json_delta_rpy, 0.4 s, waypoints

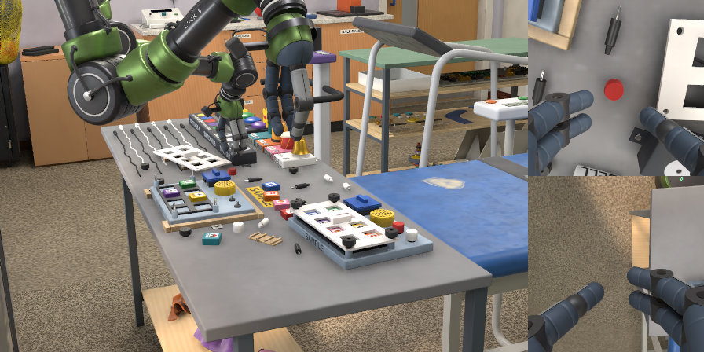R 378 -547 1151, 0 0 -100, -4 100 0, 20, tips 0 -19 145, 12 18 147, -12 18 147. L 533 361 874, 0 0 -100, -26 97 0, 40, tips 0 29 145, 12 -27 146, -12 -28 147. Base. Camera 48 -1457 1387, 29 91 -30, 95 -31 -3

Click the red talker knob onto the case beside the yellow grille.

{"right": {"position": {"x": 0.1, "y": -0.3, "z": -0.2}, "thumb": {"thumb_x": 0.0, "thumb_y": 0.2, "thumb_z": 0.2}, "index": {"index_x": 0.0, "index_y": 0.0, "index_z": -0.1}, "middle": {"middle_x": 0.0, "middle_y": -0.3, "middle_z": 0.1}}, "left": {"position": {"x": -0.6, "y": -0.3, "z": -54.2}, "rotation": {"roll": 0.0, "pitch": -0.1, "yaw": 0.0}, "thumb": {"thumb_x": 0.0, "thumb_y": 0.1, "thumb_z": 0.0}, "index": {"index_x": 0.0, "index_y": -0.1, "index_z": -0.1}, "middle": {"middle_x": 0.0, "middle_y": -0.1, "middle_z": -0.1}}, "base": {"forward": 0.0, "left": -0.2, "turn_left": 0.0}}
